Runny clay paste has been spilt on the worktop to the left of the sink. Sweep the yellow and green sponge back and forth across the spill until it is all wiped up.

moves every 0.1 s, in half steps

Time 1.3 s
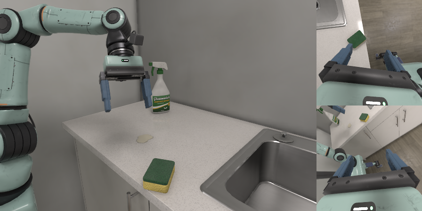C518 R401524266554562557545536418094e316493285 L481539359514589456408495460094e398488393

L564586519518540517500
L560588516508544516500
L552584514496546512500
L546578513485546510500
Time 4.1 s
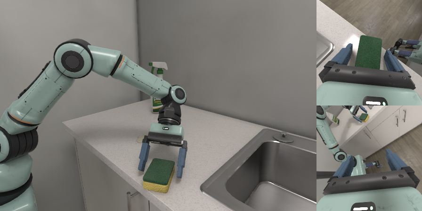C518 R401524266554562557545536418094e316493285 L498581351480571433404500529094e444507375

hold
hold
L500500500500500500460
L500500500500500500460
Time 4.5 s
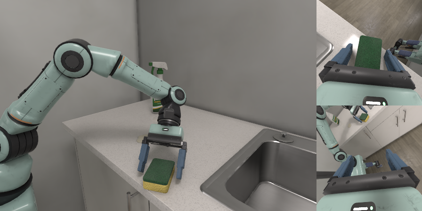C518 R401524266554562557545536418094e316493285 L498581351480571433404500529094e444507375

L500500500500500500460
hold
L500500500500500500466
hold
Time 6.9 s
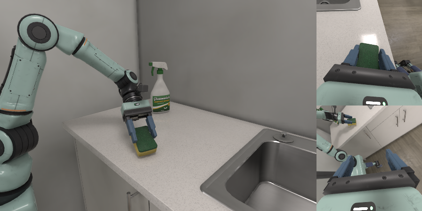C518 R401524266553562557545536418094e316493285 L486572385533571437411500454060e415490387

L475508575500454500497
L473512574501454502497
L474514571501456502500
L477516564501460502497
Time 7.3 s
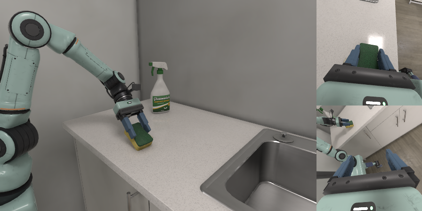C518 R401524266553562557545536418094e316493285 L482574397548571448426500432053e409488387

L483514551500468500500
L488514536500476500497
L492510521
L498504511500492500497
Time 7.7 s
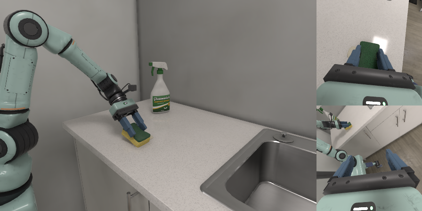C518 R401524266554562557545536418094e316493285 L480576404555571456438500422049e407488387

hold
L500500500500500500497
hold
L500502500500500500497
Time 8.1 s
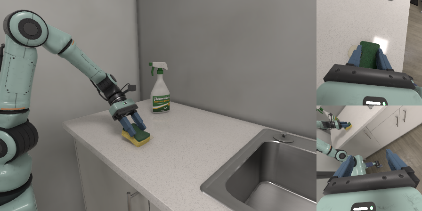C518 R401524266554562557545536418094e316493285 L480576405556571456439500421045e407488388

L500502500
L500502500500500500497
L500500500
L500500500500500500497
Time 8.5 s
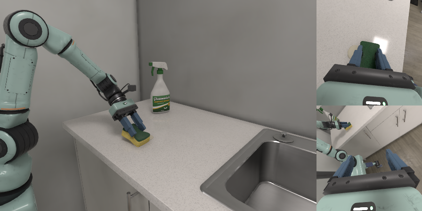C518 R401524266554562557545536418094e316493285 L480576405556570456439500421041e407488388

hold
L500500500500500500497
hold
L500500500501500502497
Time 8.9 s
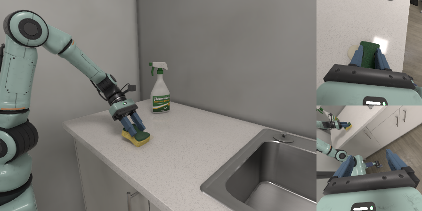C518 R401524266554562557545536418094e316493285 L480576405556570456439500421037e407488388

hold
L500500500500500500497
hold
L505496504
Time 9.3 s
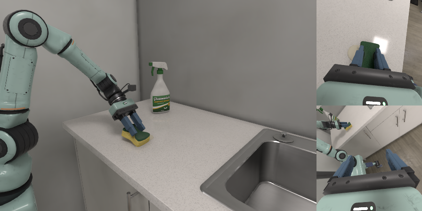C518 R401524266554562557545536418094e316493285 L480576405556571456439500421034e407488387

L508492509
L518498521502500499497
L525508532502500499496
L521518529
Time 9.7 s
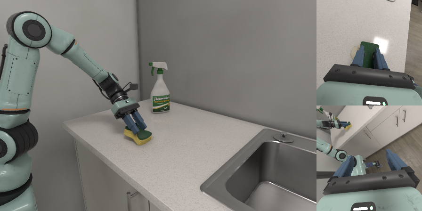C518 R401524266554562557545536418094e316493285 L482576407556571457439500421031e410489388

L515522519500500500540
L505520508501500502540
L504514502500500500540
L501508502500500500523
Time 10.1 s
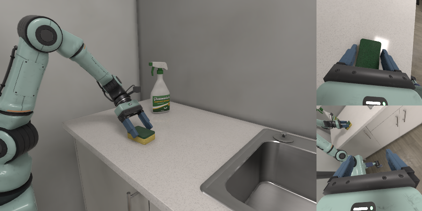C518 R401524266554562557545536418094e316493285 L484579410556571457439500421071e416491388

hold
hold
L500500500
hold
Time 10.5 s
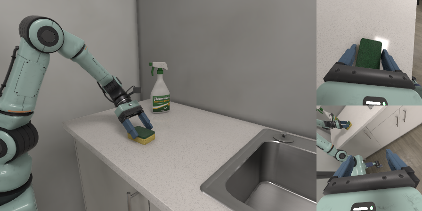C518 R401524266554562557545536418094e316493285 L484579410556571457439500421088e417491387

hold
hold
hold
hold
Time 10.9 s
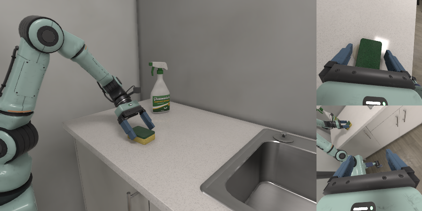C518 R401524266554562557545536418094e316493285 L484579410556571457439500421094e417491387

hold
L498502501
L494506502500502500500
L490510504
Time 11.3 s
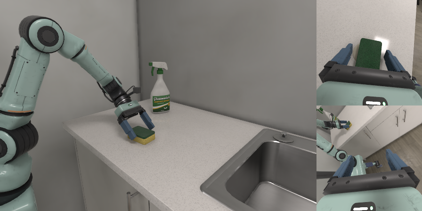C518 R401524266554562557545536418094e316493285 L483580410556571456438500421094e417491388

L490510504500504500500
L492508503
L496504500
hold
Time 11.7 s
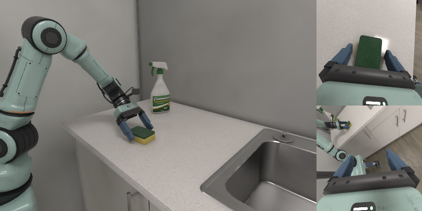C518 R401524266554562557545536418094e316493285 L482581410555571456437500422094e419492388

hold
L500500500500500500460
L500500500500500500460
L500500500500500500460
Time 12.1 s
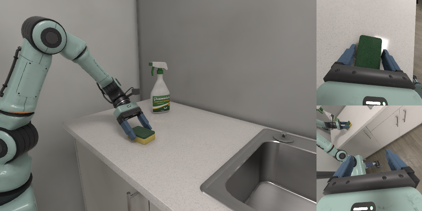C518 R401524266554562557545536418094e316493285 L482581410555571455437500422061e419492388

L500500500500500500484
hold
hold
hold
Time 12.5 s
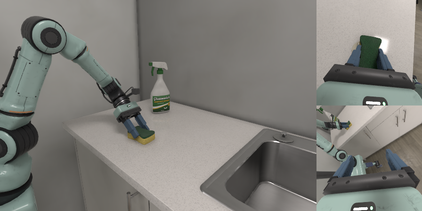C518 R401524266554562557545536418094e316493285 L482581410555570455437500422047e419492388

hold
L510504501500498500500
L519504504500496500500
L523504509
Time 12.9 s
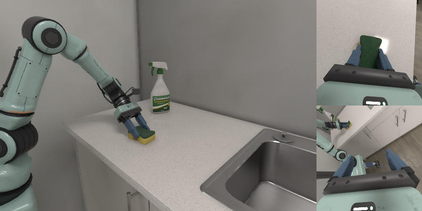C518 R401524266554562557545536418094e316493285 L483581411555570456438500422047e420492387

L523502514
L522502519
L521502525
L524502530
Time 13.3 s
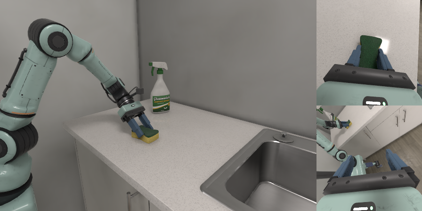C518 R401524266554562557545536418094e316493285 L486581413556570456438500421047e424494387

L525502532
L527502535
L527502535
L528502537
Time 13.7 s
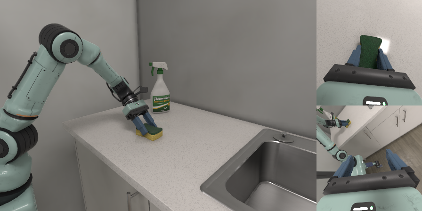C518 R401524266554562557545536418094e316493285 L490581418556570456438500421047e431498388

L528502537
L528502537
L526502533
L523502528
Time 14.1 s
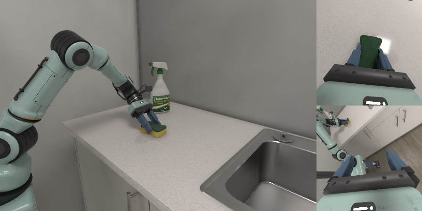C518 R401524266554562557545536418094e316493285 L494581424556571456438500421047e437503389

L517502520
L507502503
L493502481
L474502452
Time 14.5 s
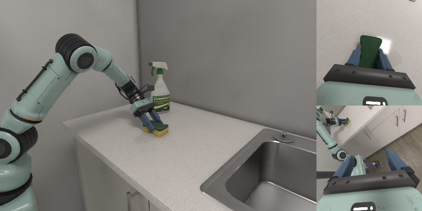C518 R401524266554562557545536418094e316493285 L496581425556570456439500421047e438504389

L459502429
L446502411
L438502407
L438502414
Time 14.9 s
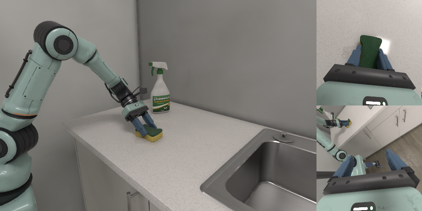C518 R401524266553562557545536418094e316493285 L488581413557570457439501421047e424494387

L442502423
L453502437
L465502453
L485502484
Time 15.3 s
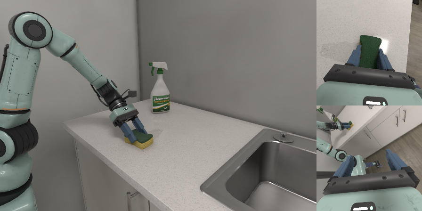C518 R401524266553562557545536418094e316493285 L481581402556570457439501421047e409488388

L505502516
L529502553
L550502582
L566502600
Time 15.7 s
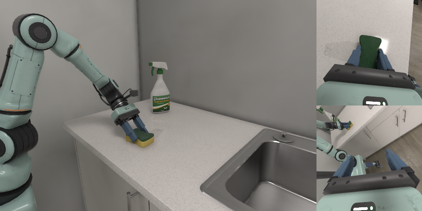C518 R400524266554562557545536418094e316493285 L482581407556570456438500421047e415491388

L571502604
L568502596
L560502583
L550502568
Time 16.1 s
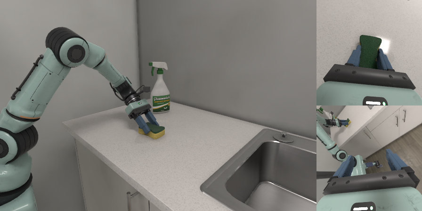C518 R401524266554562557545536418094e316493285 L493581422556571456438500421047e436502388

L540502552
L531502542
L527502535
L522502531
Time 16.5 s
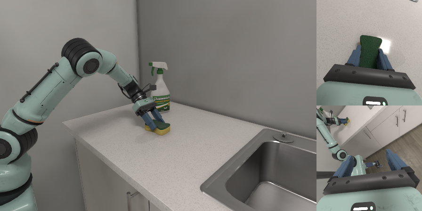C518 R401524266554562557545536418094e316493285 L499581429556571456438500421047e443508391

L522502527
L518502524
L517502520
L515502519
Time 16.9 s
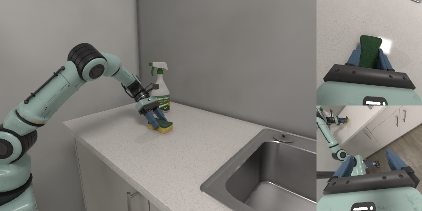C518 R401524266554562557545536418094e316493285 L501581432556570456438500421047e445512393

hold
L496502500
L477502482
L453502452
